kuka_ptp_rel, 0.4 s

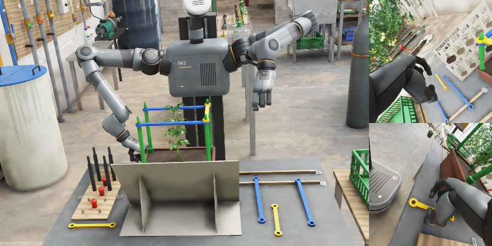R joints 54 101 -91 133 117 -27 -65, 354 -260 31, -1 1 -100, 20 98 1, 15, tips 17 25 108, 26 68 109, 6 44 75, -13 40 66. L joints 131 96 -121 127 87 -52 46, 558 246 351, 0 0 -100, -98 18 0, 14, tips 17 -25 108, 26 -68 109, 6 -44 75, -13 -41 67. Torso joints 544. Base. Camera 1913 137 910, -91 -11 -40, -9 99 -8

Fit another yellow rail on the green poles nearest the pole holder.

R: PTP_REL {A1 -0.98, A2 -2.16, A3 -0.88, A4 -1.10, A5 -3.41, A6 1.55, A7 2.04}
R: GRIP(14.3)
L: GRIP(14.3)
